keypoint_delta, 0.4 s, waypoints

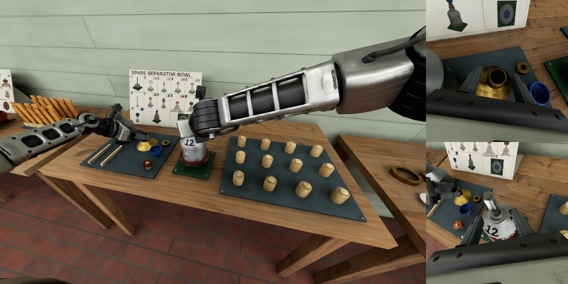R -67 277 399, -29 65 70, 92 0 38, 57. L -318 385 525, 50 65 58, 76 -1 -65, 60. Camera 444, 0 63 78, 100 0 0

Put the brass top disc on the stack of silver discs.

R562484440499499501499498502 L500504500501500499502500500
